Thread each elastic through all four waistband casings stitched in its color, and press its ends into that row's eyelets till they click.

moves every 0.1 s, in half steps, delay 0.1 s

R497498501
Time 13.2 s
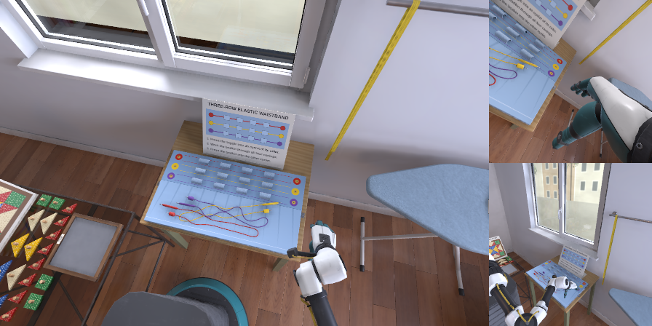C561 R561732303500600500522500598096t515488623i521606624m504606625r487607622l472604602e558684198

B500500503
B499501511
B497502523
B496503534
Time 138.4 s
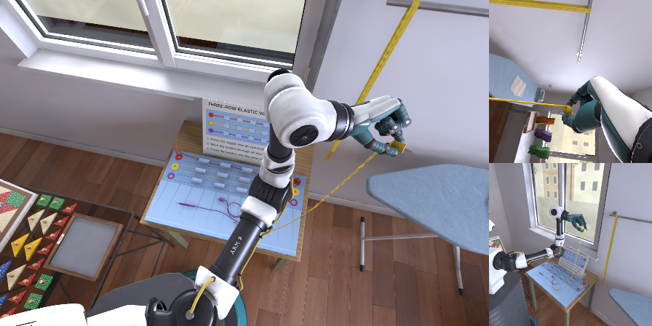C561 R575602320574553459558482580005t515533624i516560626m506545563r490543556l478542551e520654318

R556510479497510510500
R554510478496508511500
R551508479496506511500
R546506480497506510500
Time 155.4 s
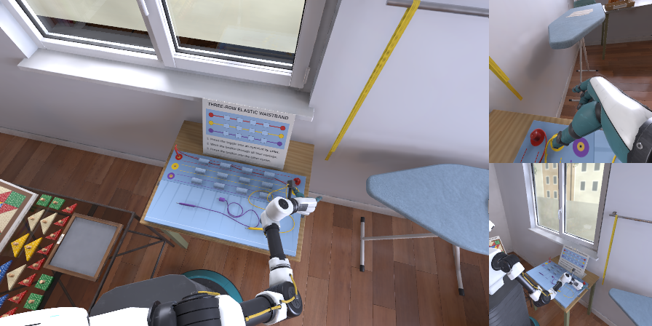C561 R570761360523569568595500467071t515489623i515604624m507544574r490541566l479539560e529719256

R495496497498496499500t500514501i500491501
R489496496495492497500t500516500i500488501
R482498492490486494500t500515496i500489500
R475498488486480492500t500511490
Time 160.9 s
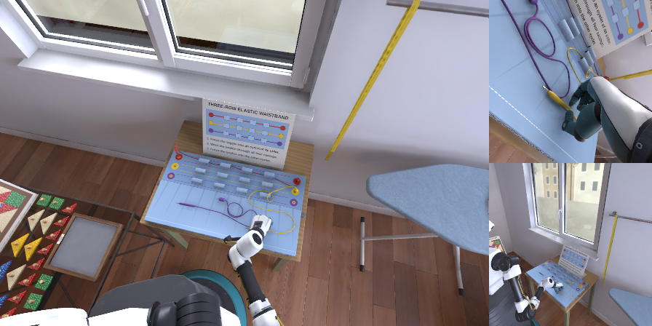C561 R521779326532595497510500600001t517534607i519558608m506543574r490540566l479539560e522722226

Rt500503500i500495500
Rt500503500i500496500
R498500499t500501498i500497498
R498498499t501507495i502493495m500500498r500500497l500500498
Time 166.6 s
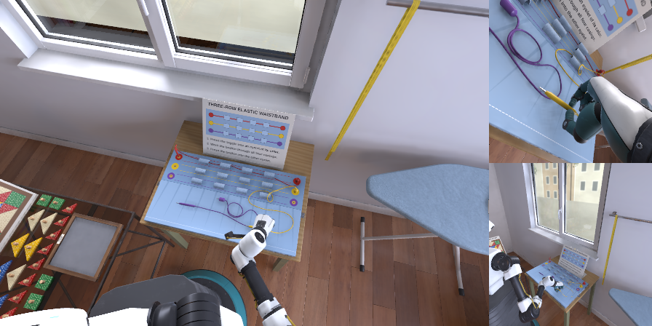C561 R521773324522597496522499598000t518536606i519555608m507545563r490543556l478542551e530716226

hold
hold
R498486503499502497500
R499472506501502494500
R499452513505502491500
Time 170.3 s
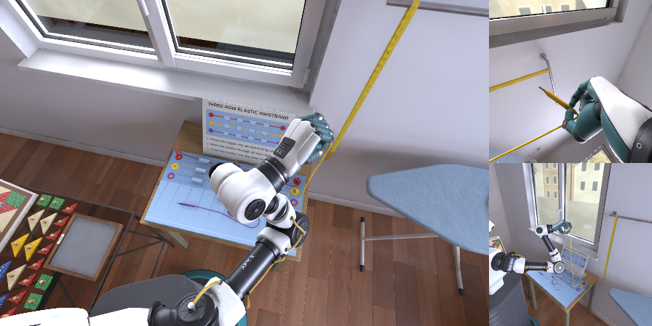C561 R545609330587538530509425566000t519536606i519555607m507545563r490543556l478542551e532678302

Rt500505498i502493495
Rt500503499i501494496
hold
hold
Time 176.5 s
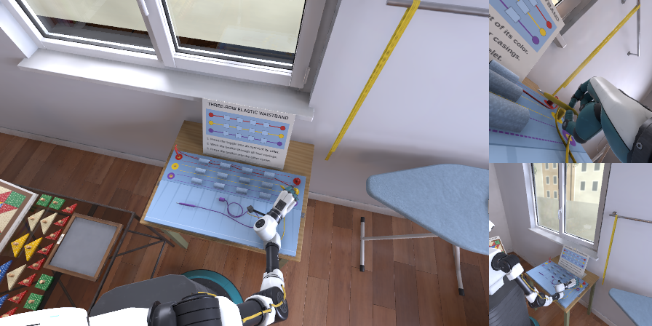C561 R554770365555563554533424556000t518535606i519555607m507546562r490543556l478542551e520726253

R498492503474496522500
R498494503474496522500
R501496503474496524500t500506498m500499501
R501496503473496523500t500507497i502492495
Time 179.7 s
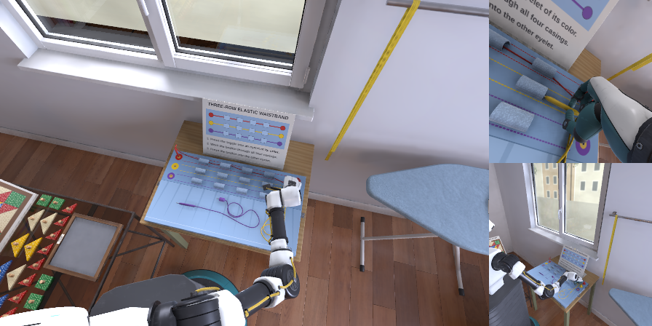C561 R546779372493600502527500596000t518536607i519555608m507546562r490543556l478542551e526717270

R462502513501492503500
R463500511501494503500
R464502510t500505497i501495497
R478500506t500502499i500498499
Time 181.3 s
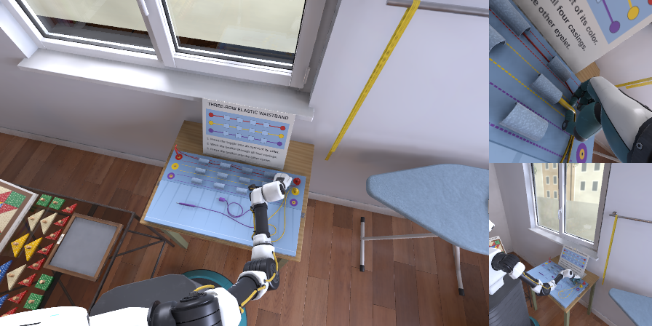C561 R544780374525597495523500597000t518535607i518557608m506543574r490540566l479539560e514723274

R496500500t500501498i500498498
R486500501t501506496i501494496m500500498r500500498l500501498
R473498503t501512493i502490493m500500497r500500497l501500497
R465496505i502489493m500500497r500500497l501500497
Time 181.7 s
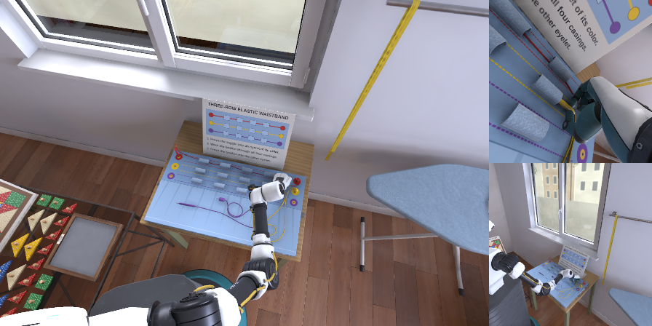C561 R543780374525597494523500597000t518535606i519555607m507543573r490540565l479539559e513723275

R466496506t501509495i502492495l501500499
R480496502t500503499i500497499m500500501r500500501l500500501
R493494500t500498501i498501500m500500502r500500502
R500492500t500495502i498503500
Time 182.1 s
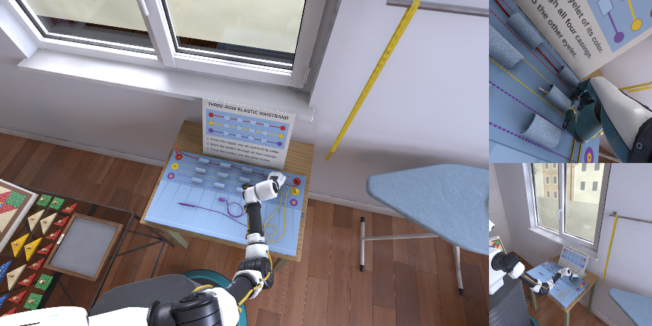C561 R537780376525597494523500597000t517536605i520555607m507543571r490540563l479539557e510725275

R503490499t501494502i499505500l500500501
R504492498t501495501i499506500
R504494498t500499499i499505500m500500501r500500501
Rl500500501
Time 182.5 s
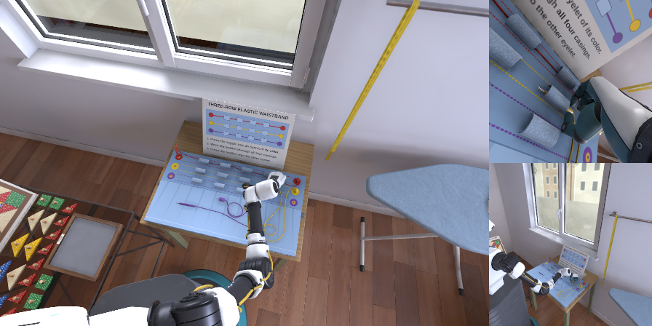C561 R538779376525597494523500597007t518530607i518560608m507543573r490540564l479539558e510725275

R499496497m500500501r500500501
hold
hold
R514498496
R525500493t500505500i501495500
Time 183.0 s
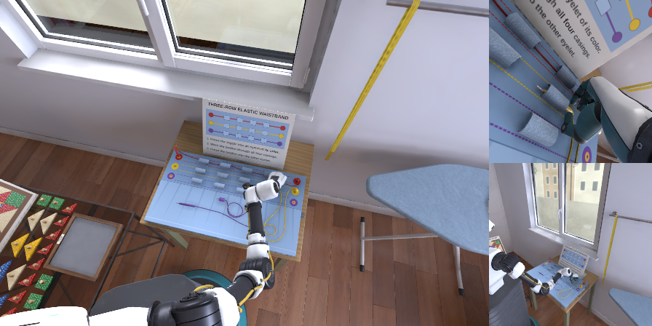C561 R539780375525597494523500597008t518530606i518563608m507543574r490540566l478539559e511724275

R520502493
R507502495i500495500
Rt500502500i500495500
R498496499i500495500
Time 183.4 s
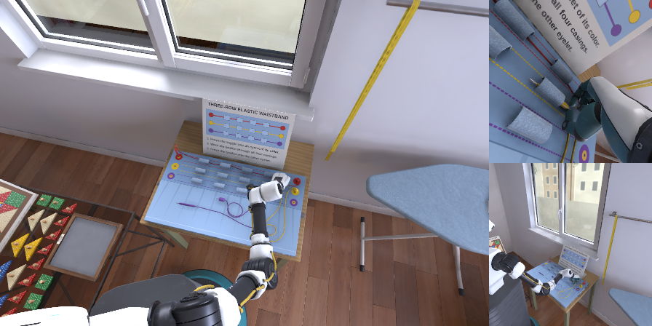C561 R542780375525597494523500597001t518535606i518558608m507543574r490540566l478539559e513724275

R498498499t500502500i501495500
R497500498t500502500i501495500
R488498500t500503500i501496500
R480498502t500503500i500496499
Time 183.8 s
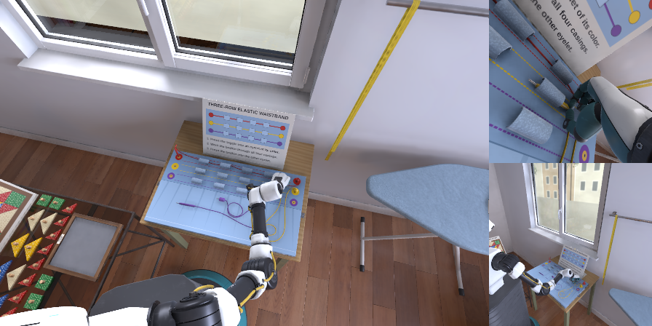C561 R542780375525597495523500597000t517537606i519552608m507543574r490540566l478539559e513724275

R476498502t500504500i500496499
R477498503t500497500i499510500
R485496503t500491501i498516500
R493494500t500489501i498517499
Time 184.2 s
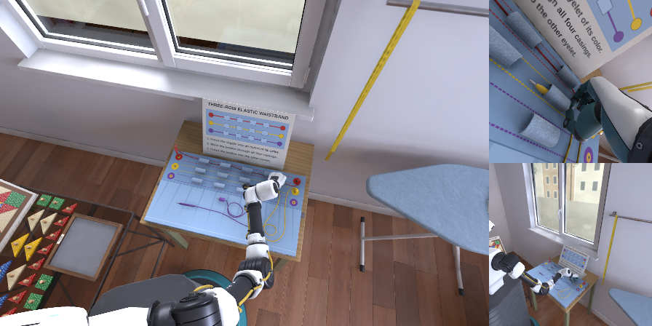C561 R538780376525597494523500597002t517535607i518559608m507543574r490540566l478539559e510725276

R498492499t501491501i499508500
R501492498t500498499i500499500
R504492498t500502499
R505494496i500497500
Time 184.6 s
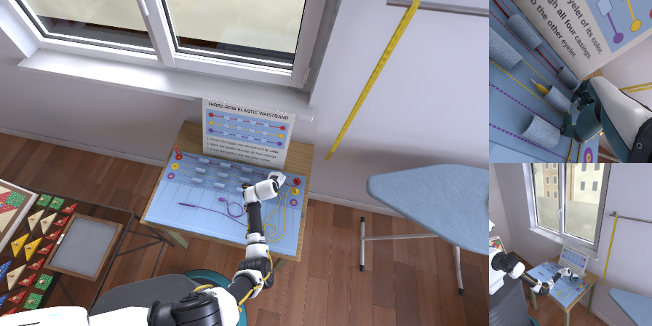C561 R538780376525597494523500597012t518528607i517566608m507543574r490540566l478539559e510725276

hold
hold
hold
R498474499
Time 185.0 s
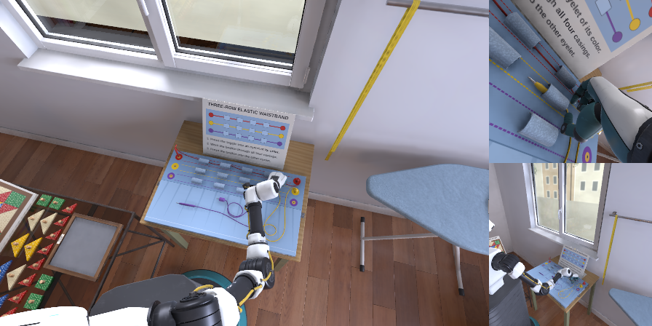C561 R538780376525597494523500597009t518530607i518564608m507543574r490540566l478539559e511725275

R496456500
R467460504
R434478510501500503500
R416492514501500505500
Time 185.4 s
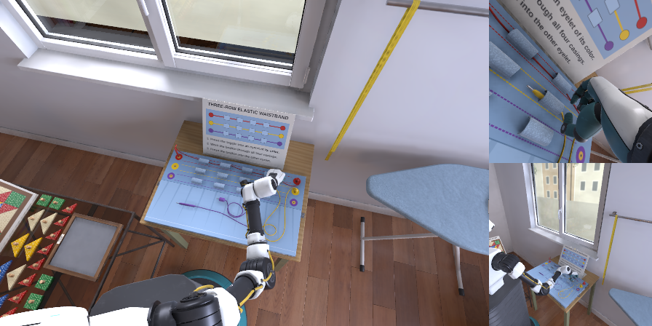C561 R534773376524597495523500597009t518530607i518564608m507543574r490540566l478539559e511724275

R420504514501500505500
R452524507
R486536501499500502500t500503499i501495500
R502532497
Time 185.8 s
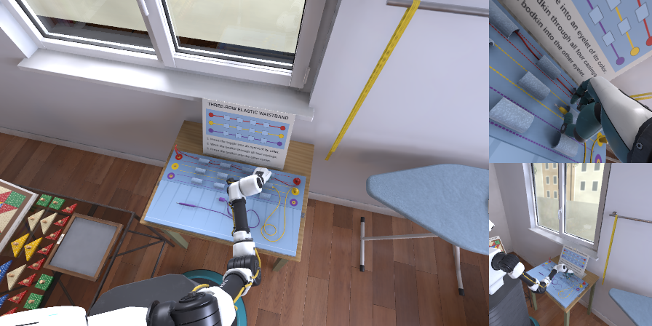C561 R521777379522597495523500597009t518530607i518564608m507543574r490540566l478539559e501728277

R501518498t500503500i501495500
Rt500502500i500496500
R498496496t500502500
R499496497t500503500
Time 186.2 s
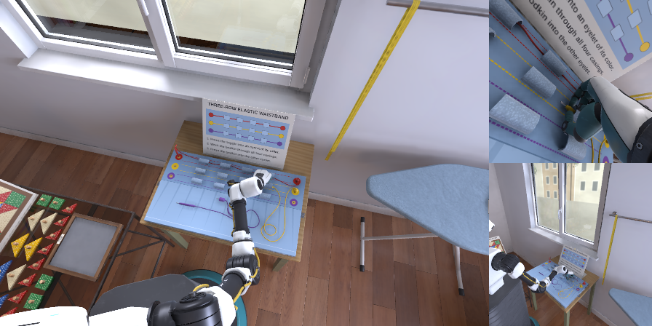C561 R521780379521598495523500597001t518534606i518557608m507543574r490540566l478539559e499728278

R498498499t500503500
R484498504t500499500
R469498510502500501500t500501499i500497499m500500499r500500499l500500499
R462496510501500503500t501503497i501495497m500500497r500500497l501500497
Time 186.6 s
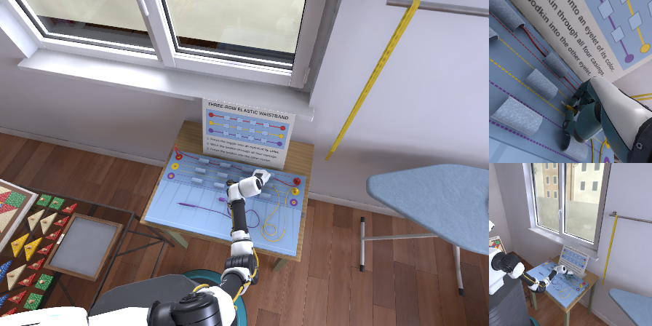C561 R519780380521598495523500597000t517535606i518557608m507543574r490540566l478539559e499728278

R463496509t501504498i501496498m500500498r500500498l501500498
R476494505t500501500i500499500m500500501r500500501l500500501
R490492501t500498501i500502501
R503490499t499496501i499505500
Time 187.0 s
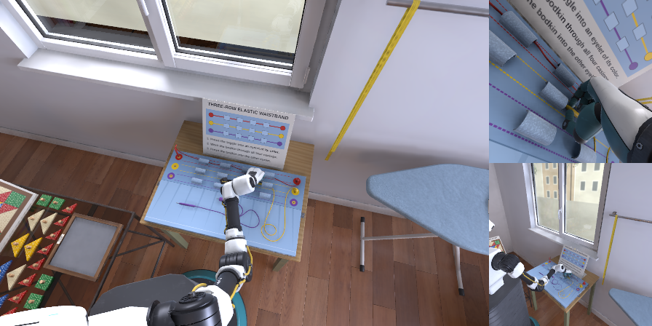C561 R513780382520598495523500597000t518535606i519556608m507543573r490540565l479539559e494728280

R512492495t499495501i499506500
R534494489501500498500t500497500i499505500m500500501
R549496487499500497500t500505500i500496500r500500501
R537500489499500497500t500505500
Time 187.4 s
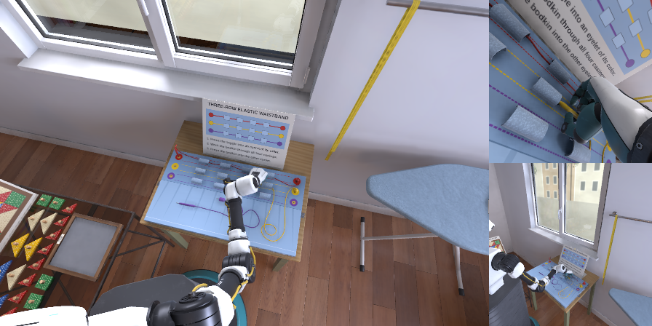C561 R518780380521598495523500597007t517531607i518562608m507543574r490540565l478539559e496728279

R512502495
R499500497t500502500i500498500
R497500498t500497500
R483500502t500500499i500497499m500500499r500500499
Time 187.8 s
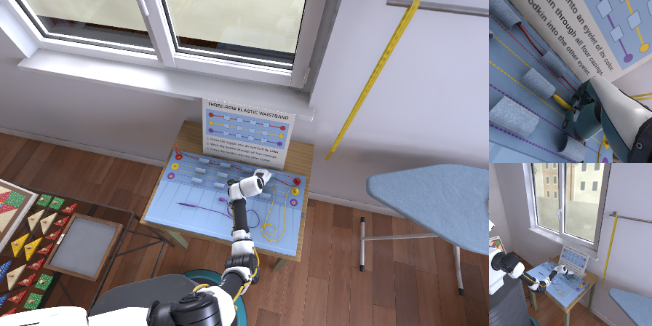C561 R521780380522598495523500597000t518535607i518557608m507543574r490540566l478539559e499728279

R469498505501500503500t501502498i501496498m500500497r500500497l501500497
R461496508t501504498
R461496508501500503500t500502499i500499499l501500499
R475494504t499500500m500500501r500500501l500500501
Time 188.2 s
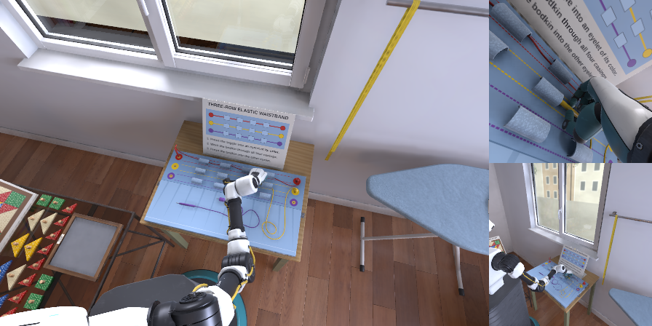C561 R515780381520598495523500597000t518535606i519556607m507543571r490540563l479539557e496728280

R491492499t500498500i500501500m500500502r500500502
R504492498t500496500i500503500l499500502
R512492495t500494502i499505500
R533494491499500497500t500497500i499506500l500500501
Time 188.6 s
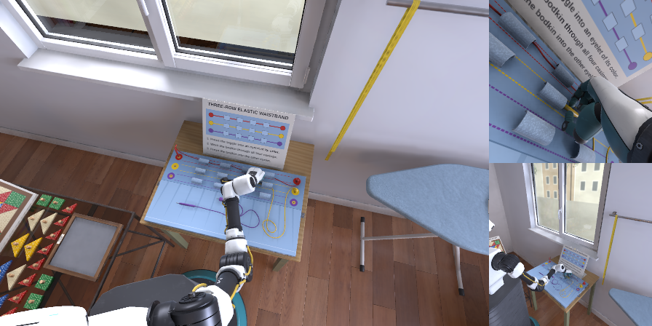C561 R513780381519598495523500597004t518532606i519558607m507543573r490540565l478539559e494728280

R549496487500500496500t500505500i500496500m499500501r500500501l501500501
R537502489t500505500i501496501
R513504494t500504500i501495500
R501498498t500503500i501495500
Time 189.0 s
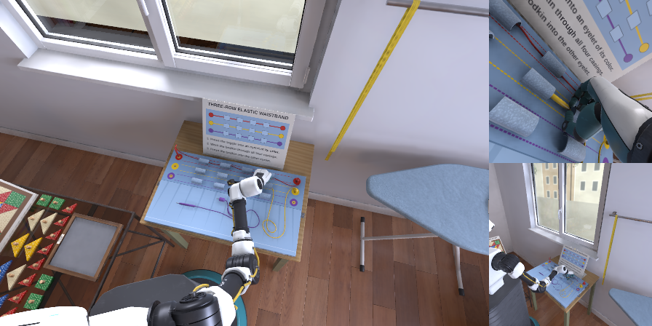C561 R521780380521598495523500597001t518534607i519557608m506543574r490540566l479539560e499728278

Ri500495500
Rt500503500i500496500
R496498500t499503500i500495499
R478498501t499499500i500498500
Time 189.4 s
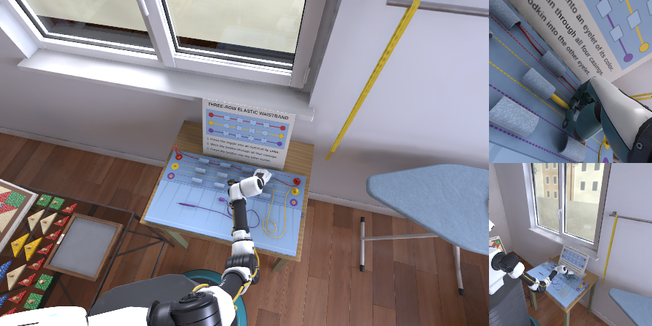C561 R521780380521598495523500597000t518536607i519553608m506543574r490540566l479539560e499728278

R459498507501500503500t500502498i501497498l500500499
R448498509500500504500t501505497i501495497m500501498r500500497l500501498
R450498510t501507497i501494497m500500498r500500498l501500498
R469494505t500503498i500499498
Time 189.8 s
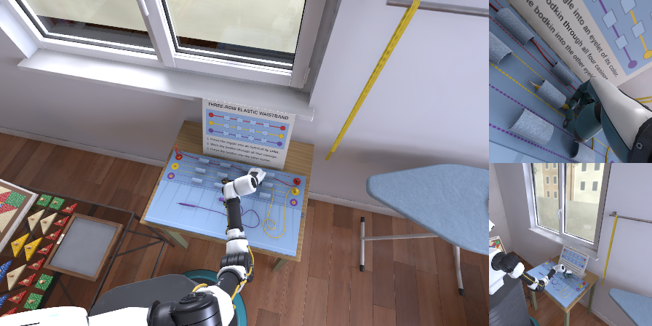C561 R512780382519598495523500597000t518537606i519551607m506543572r490540564l479539558e493728280

R488492500t500497500i499507500m500500501r500500501l500500501
R499492497502500501500t500494500i498512500m500500502r500500502
R502492497t500493501i498512501m500500502
R504494498i499507501l500500501
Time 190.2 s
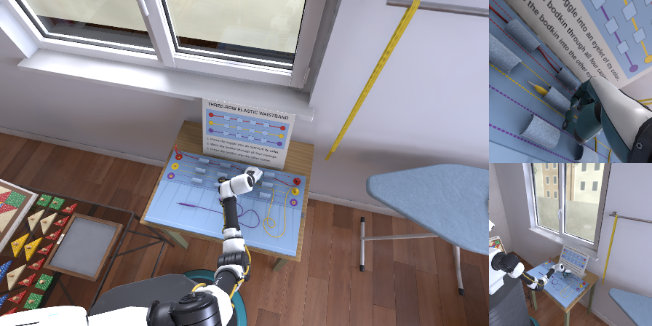C561 R511780382519598496523500597003t517533606i518560607m506543573r490540565l479539559e492729281

R504494498
hold
hold
hold
R501476498
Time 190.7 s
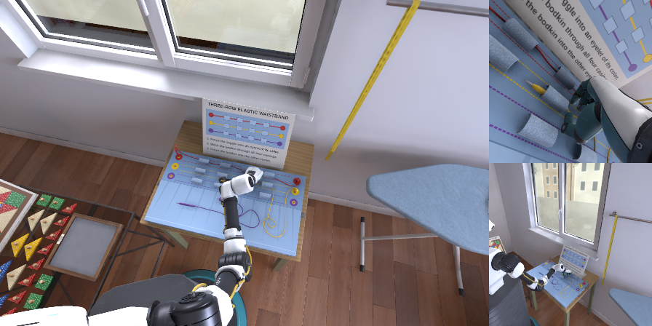C561 R511779382519598496523500597009t517530607i518564608m506543574r490540566l479539559e493729280

R497458498
R466460503499500502500
R433476508500500504500
R414492513501500505500
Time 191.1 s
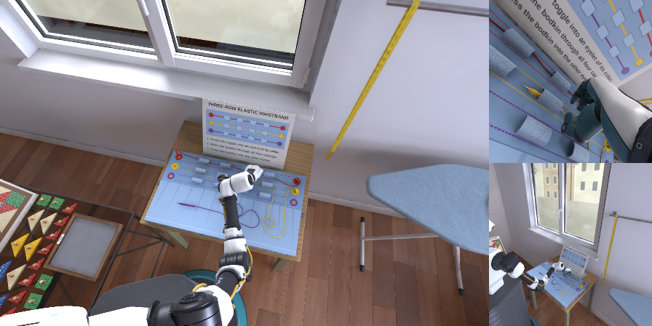C561 R509774382518598496523500597009t517530607i518564608m506543574r490540566l479539559e492728281

R420506511501500505500
R450524506
R487536499t500505500i500495500
R502530497
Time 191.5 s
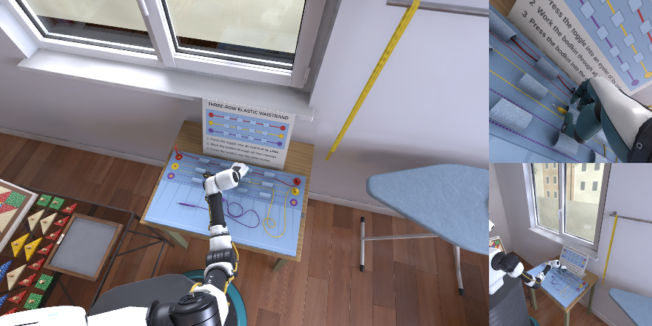C561 R493777385515599496523500597008t517530607i518564608m506543574r490540566l479539559e482729283

R501516498i501495500
Ri500496500
R499498497t500501500
R499498497t500501500i500499500
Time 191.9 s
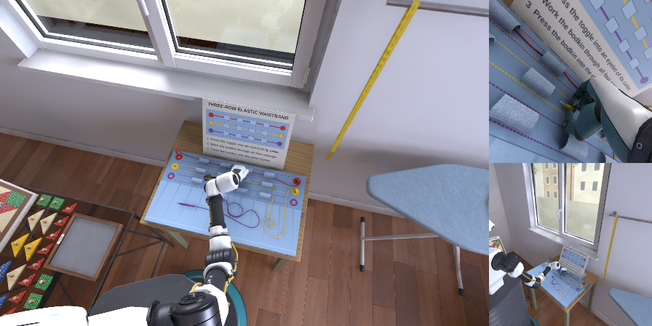C561 R494780385515599496523500597000t518535607i518558608m506543574r490540566l479539559e481729283

R497500498
R484498504t500500499i501497499
R469498510t500502498i501495498m500500498r500500497l500500498
R462498513501500503500t501504497i501494497m500500497l501500497
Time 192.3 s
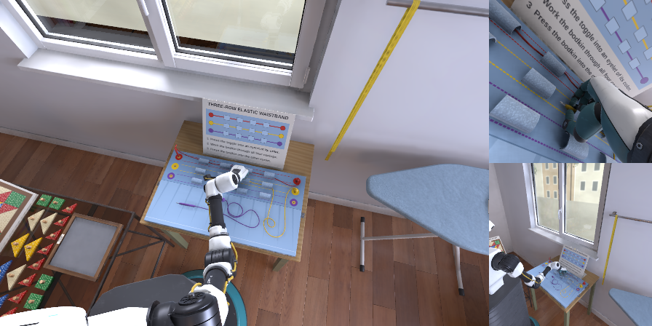C561 R492780386515599496523500597000t517535606i519557608m506543574r490540566l479539559e479728284

R464496510t500503498i500497498m500500498r500500498l501500498
R476494505t500501500i500499500m500500501r500500501l500500501
R493492500502500501500t500498501i500502501m500500502r500500502
R504492498t500496501i500504500m500500502r500500502
